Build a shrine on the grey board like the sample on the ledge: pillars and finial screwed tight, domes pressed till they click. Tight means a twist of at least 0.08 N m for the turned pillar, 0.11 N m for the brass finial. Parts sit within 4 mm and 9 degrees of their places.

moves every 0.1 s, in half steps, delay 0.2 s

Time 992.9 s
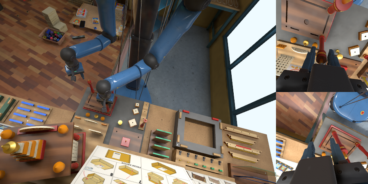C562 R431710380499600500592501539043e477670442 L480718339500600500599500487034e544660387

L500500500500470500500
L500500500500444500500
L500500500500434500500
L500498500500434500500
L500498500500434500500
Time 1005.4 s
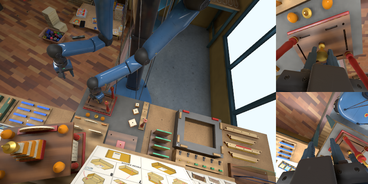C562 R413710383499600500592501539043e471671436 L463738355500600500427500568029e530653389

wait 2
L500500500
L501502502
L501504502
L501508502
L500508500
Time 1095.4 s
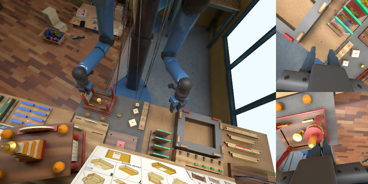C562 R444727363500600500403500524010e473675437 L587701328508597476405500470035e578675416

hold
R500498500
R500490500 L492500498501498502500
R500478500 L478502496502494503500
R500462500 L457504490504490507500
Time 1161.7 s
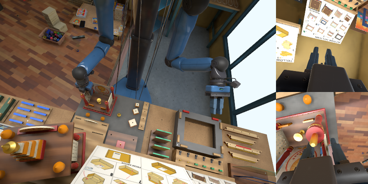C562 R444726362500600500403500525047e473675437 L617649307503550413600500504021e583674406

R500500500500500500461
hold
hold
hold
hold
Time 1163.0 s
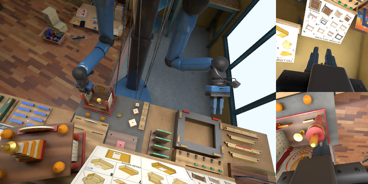C562 R444726362500600500403500525012e473675437 L617649307503550413600500504021e583674406

hold
hold
hold
hold
hold
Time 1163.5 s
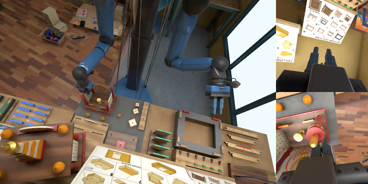C562 R444726362500600500403500525010e473675437 L617649307503550413600500504021e583674406

hold
hold
hold
hold
hold
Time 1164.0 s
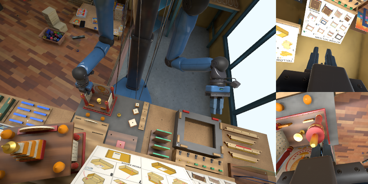C562 R444726362500600500403500525010e473675437 L617649307503550413600500504021e583674406

hold
hold
hold
R500498500500500500510
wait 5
R500494500
R500484500
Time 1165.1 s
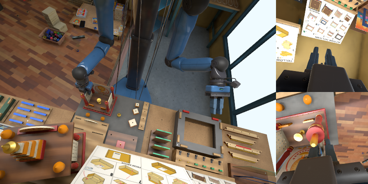C562 R444726362500600500403500525020e473675437 L617649307503550413600500504021e583674406

R500474500
R500464500
R496460501500498500500
R490464499497496499500
R476468497493494500515
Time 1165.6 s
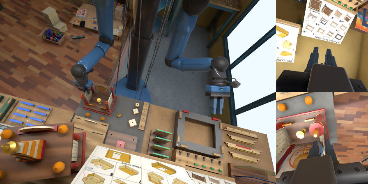C562 R444719362500600500403500525020e472675436 L617649307503550413600500504021e583674406

R461464492488490503500
R445458482482484505500
R431456469476480504500
R428460461475480502500
R432468456475482502500
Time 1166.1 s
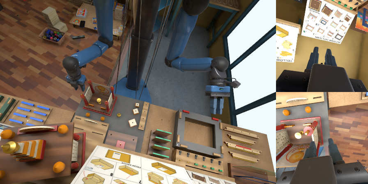C562 R434709359498599488401500514035e471675434 L617649307503550413600500504021e583674406

R442476457479486502500
R457480464484488501500
R469486475487490502500
R480492484491494501500 L501500502
R490494492
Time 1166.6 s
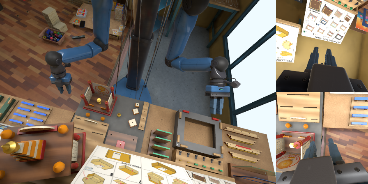C562 R418702349501595469400500499035e465674426 L617649307503550413600500504021e583674406

hold
R500500500
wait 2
R500502500 L500502500
R500510500e500512500 L500510500e498512501
R500524500e500526500 L500522500e500526500
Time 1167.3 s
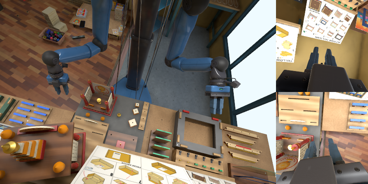C562 R416701347501594466400500497035e463673425 L617649307503550413600500504021e583674406

R500534500e500536500 L500534500e500536500
R500542500e501540502 L500544500e496540505
R500550500e502542503 L500550500e494542509
R500548500e502542503 L500548500e494542506
R500542500e501540502 L500542500e498540504
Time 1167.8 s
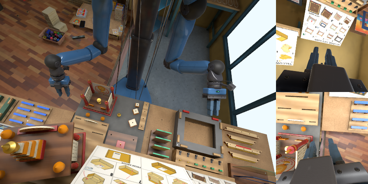C562 R416709347501594466400500498035e463680425 L617657307503550413600500504021e582681407

R501536502e500538500 L501536502e500538500
R501536502e501538502 L501536502e500538500
R500536500e500540500 L500536500e500540500
R500538500e500540500 L500538500e500540500
R500540500e500540500 L500538500e498540501
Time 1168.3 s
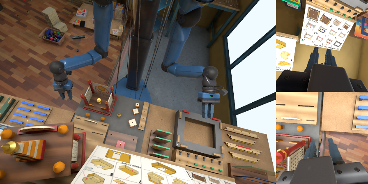C562 R416719347501594466400500498035e463691426 L617668307503550413600500504021e582692408

R500540500e500540500 L500538500e498540501
R500538500e500540500 L498538501e500540500
R500536500e500540500 L500538500e500540500
R500536500e500540500 L500538500e500540500
R500538500e500540500 L500538500e500540500
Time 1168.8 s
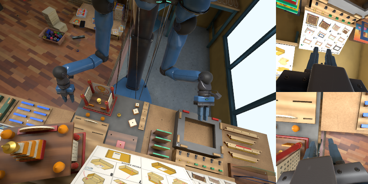C562 R416732347501594466400500498035e463702426 L617680307503550413600500504021e582703408

R500538500e500540500 L500538500e500540500
R500530500e499540498 L500530500e504540495
R500518500e498532497 L500518500e506532491
hold
hold
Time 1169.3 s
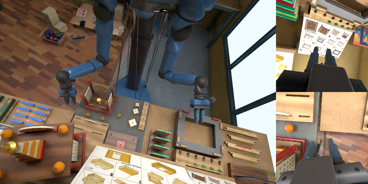C562 R416742347501594466400500498035e463713425 L617690307503550413600500504021e582714407

hold
hold
hold
R497498492499498498500
R494492480499496496500
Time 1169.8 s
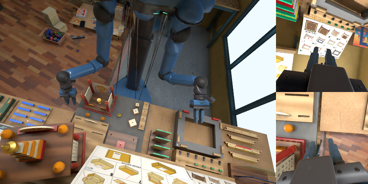C562 R416742347501594466400500498035e463715425 L617691307503550413600500504021e583716406

R487484463502492492500
R483478446505490489500
R479472430506486487500
R478466416506482484500
R479466411506482484500
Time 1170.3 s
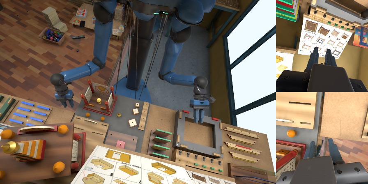C562 R414740341507594467400504493035e456712416 L617691307503550413600500504021e583716406

R483468410504482485500
R492470409504482488500
R503474411503484493500 L501500502
R521482416502488499500
R537492422499490503500
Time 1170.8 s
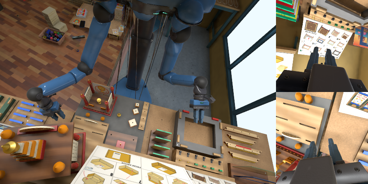C562 R409731318525594475405520478035e439697391 L617691307503550413600500504021e583716406

R556502429494494509500
R568510436493498514500
R572518445494500516500
R569522452493502514500
R561528462493502514500
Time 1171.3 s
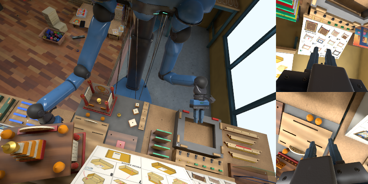C562 R420729294524594477407516468035e442687378 L617691307503550413600500504021e583716406

R552530466493502512500
R540534471496504508500
R532536476497504507500
R524536479496502505500
R518536483498500504500
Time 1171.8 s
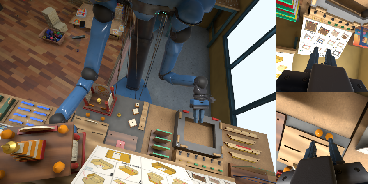C562 R436737283512595472405503470035e453689375 L617691307503550413600500504021e583716406

R511528488
R504520492
hold
R500502500
hold
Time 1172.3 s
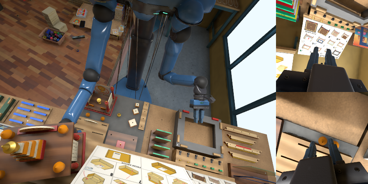C562 R440746279509595471405500470035e456688373 L617691307503550413600500504021e583716406

hold
R501508497
R501518494
R503528491
R505534489
R503528491
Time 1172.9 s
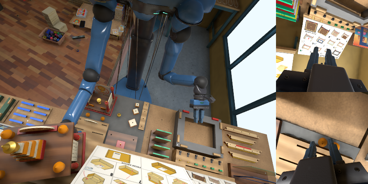C562 R440748278509595471405500470035e455687372 L617691307503550413600500504021e583716406

R501518494
R501508497
hold
hold
R498500501500500500465
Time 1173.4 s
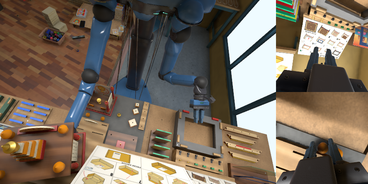C562 R441755276509595471405500470035e455683369 L617691307503550413600500504021e583716406

hold
hold
hold
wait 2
R501488502
R503476501
